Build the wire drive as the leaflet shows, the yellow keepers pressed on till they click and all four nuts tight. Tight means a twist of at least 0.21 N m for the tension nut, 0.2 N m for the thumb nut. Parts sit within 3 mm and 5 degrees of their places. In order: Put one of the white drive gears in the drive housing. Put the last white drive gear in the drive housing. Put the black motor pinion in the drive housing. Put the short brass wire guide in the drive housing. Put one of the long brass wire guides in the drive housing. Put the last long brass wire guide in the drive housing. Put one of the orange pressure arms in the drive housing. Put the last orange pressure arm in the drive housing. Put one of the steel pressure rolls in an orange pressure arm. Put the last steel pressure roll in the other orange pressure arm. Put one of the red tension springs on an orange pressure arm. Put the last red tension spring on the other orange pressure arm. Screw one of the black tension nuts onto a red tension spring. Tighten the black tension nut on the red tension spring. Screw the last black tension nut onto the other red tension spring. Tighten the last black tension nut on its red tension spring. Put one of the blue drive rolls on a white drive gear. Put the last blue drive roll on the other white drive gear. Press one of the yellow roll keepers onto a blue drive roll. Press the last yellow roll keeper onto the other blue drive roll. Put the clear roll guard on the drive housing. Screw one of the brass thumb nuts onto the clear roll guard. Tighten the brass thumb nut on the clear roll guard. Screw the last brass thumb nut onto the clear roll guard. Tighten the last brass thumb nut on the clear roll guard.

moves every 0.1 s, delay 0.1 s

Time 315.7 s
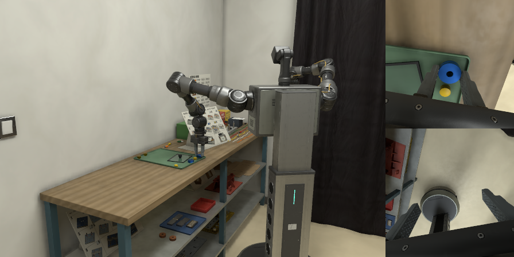C511 R683588832500600500600500509110e723507786 L511642746500600500579500438039e476522725

L475444505500474500500e507454457
L466443506500465500500e511454455
L460444507499460500500e515458459
L458444508499458500500e518461465
L458445508499458500500
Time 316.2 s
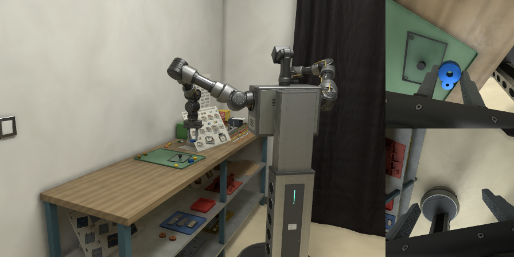C511 R683588832500600500600500509110e723507786 L496615748501600500599499486039e482501704

L458444508499458501500
L459444508500458501500
L460446508500459501500
L462449507500461500500
L468456507499467500500
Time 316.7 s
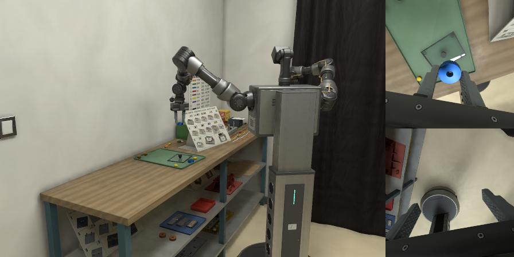C511 R683588832500600500600500509110e723507786 L476587752501600500584499554039e490489696

L475466505499474500500
L483478504500483501500
L490487502500490501500
hold
hold
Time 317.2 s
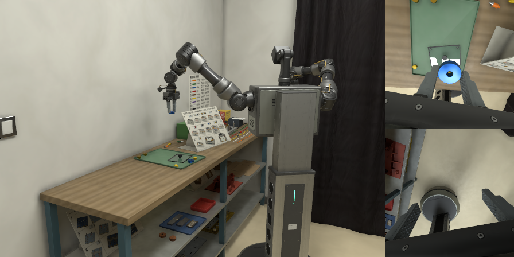C511 R683588832500600500600500509110e723507786 L466574754500600500560500580039e493486698

hold
hold
hold
B501500498
B506500491
B514500480
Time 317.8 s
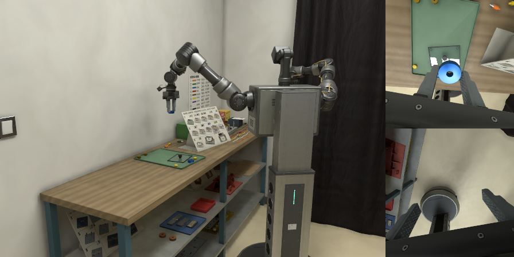C511 R685588831500600500600500508110e724507785 L467574757500600500562500579039e493486701

L502499503 B522499471
R503503504 B530499465
L502499505 B537499458
B543499450
L501500501 B547498440
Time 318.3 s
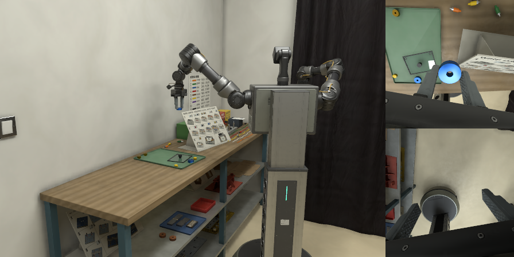C511 R710588836500600500600500491110e740507784 L482574801500600500574500567039e498486741

R502500500 B551498433
L503499501 B554498428
B557498423
R502501500 L502499501 B557497420
B556497420
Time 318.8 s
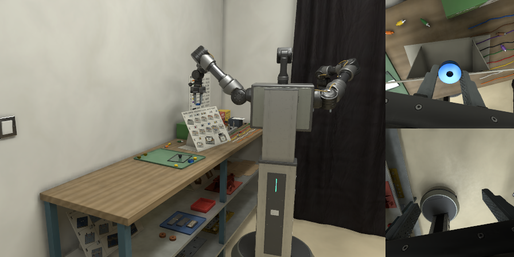C511 R750588837500600500593500464110e765507778 L521575865500600500590500545039e520486802

B555497422
B551498427
B547498431
B543498437
B537499445
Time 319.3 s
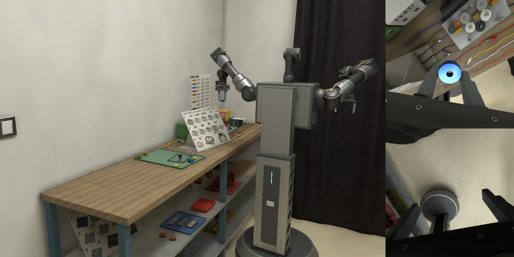C511 R786588827500600500581500441110e785507766 L572575912500600500598500520039e555486853

R499500499 B530499456
R498499499 L497498498 B523500466
L496498497 B515500477
R497498499
R497498500 L496500498
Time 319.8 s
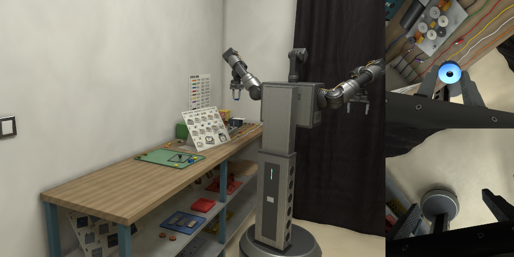C511 R800589821500600500575500433110e793507760 L595574928500600500599500510039e572486870

hold
hold
hold
hold
hold
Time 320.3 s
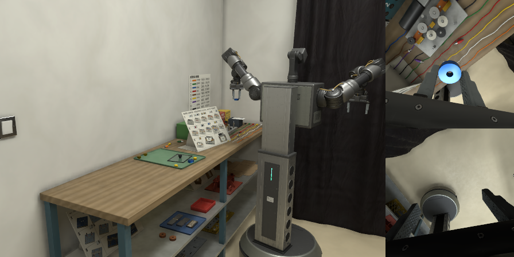C511 R800588821500600500574500433110e792507760 L595575927500600500600500510039e572486869

hold
L499499499
hold
hold
L498508503500494500500
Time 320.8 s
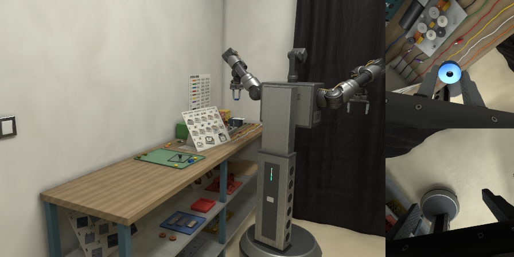C511 R799588820500600500574500433110e792507760 L595574927500600500600500510039e572486869

L494520508500487500500
L488536514500477500500
L485547520500470500500
L483555522500466500500
L483557523500464500500
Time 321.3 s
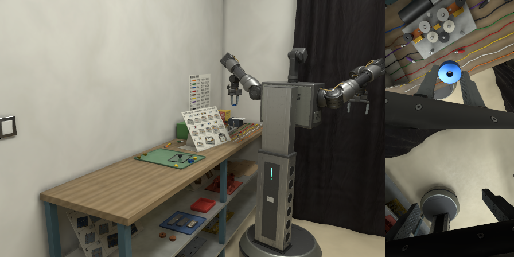C511 R799588820500600500574500433110e792507760 L589592934500600499588500547039e568499879

L483556522501464501500
L483553521501465501500
L486545518501470500500
L488537515501476500500
L492525511501483500500
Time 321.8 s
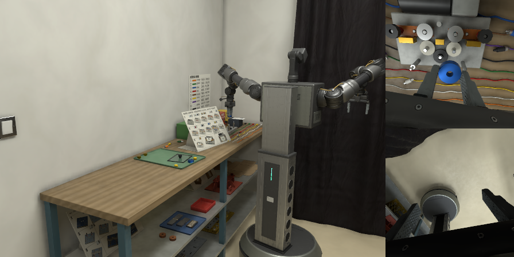C511 R799588821500600500574500433110e792507760 L582617944500600499551500586039e566519890

L495515506501489500500
L498506502
L500501501500498500500
hold
hold
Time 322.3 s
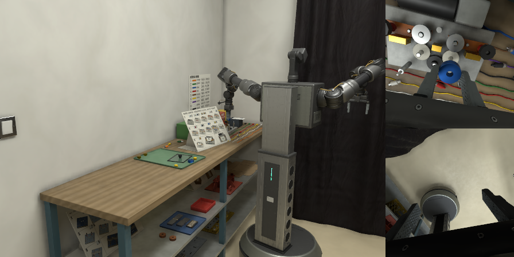C511 R799588820500600500574500433110e792507760 L580621946500600500541500591039e566522892

hold
L500507500
L500515500
L500521500
L501521500501501500500
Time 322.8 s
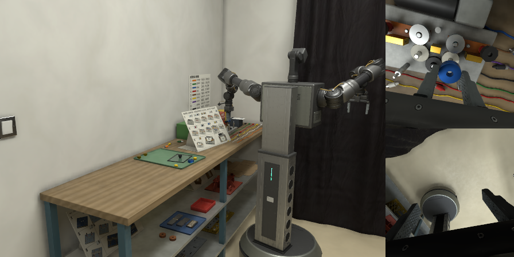C511 R799588820500600500574500433110e792507760 L580626946500600500541500591039e567525893

L500517500
L500511499
L500507500
L501506500
hold
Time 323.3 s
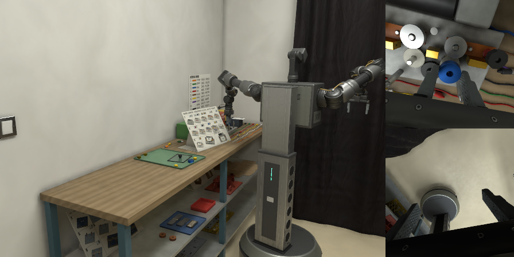C511 R799588820500600500574500433110e792507760 L580632946500600500542499591039e567529894

L500501500
hold
L500499499
hold
L500502499
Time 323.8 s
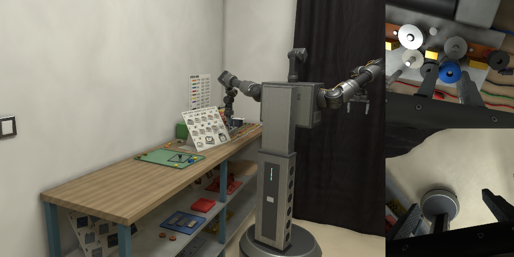C511 R799588820500600500574500433110e792507760 L580633946500600501542499591039e567529894

L500508500
L500511500
L500510500
L500505500
hold
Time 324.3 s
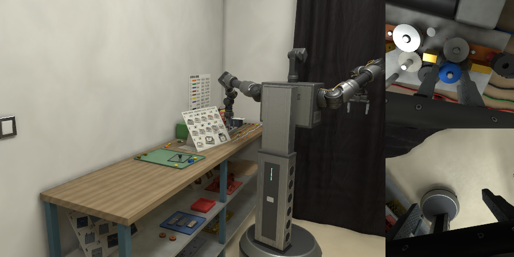C511 R799588820500600500574500433110e792507760 L580637946500600500542500591039e568531895

L501500500
hold
hold
L500501500500500500510
L500501500500500500506
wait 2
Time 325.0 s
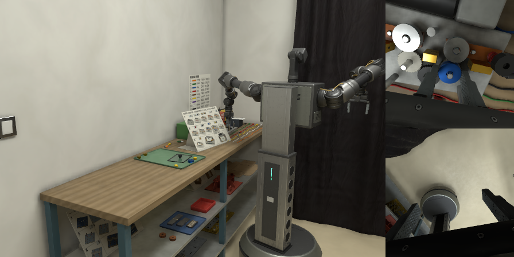C511 R800588820500600500574500433110e792507760 L580637946500600500542500591048e568531896

hold
hold
L500493499
L500482499
L503467496500502500510
L507454490500505500500
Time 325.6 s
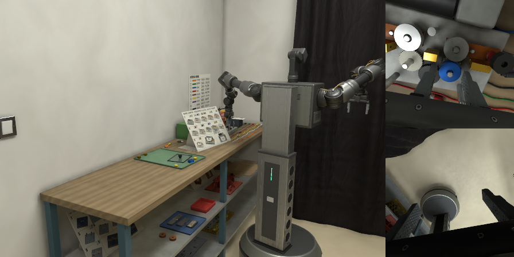C511 R800588820500600500574500433110e792507760 L580633946500600500542500591045e566528894

L516452477500512500500
L526461463500520500500
L532471453499525501500
L535475450499527501500e496470481
L535475449499528500500
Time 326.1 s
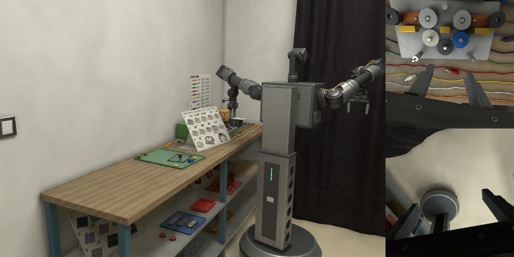C511 R799588820500600500574500433110e792507760 L591614931500600501566499575055e561513884

L536475449499528500500
L536475449499528500500
L535476450499527500500
L532478453499525500500
L528481460499521500500
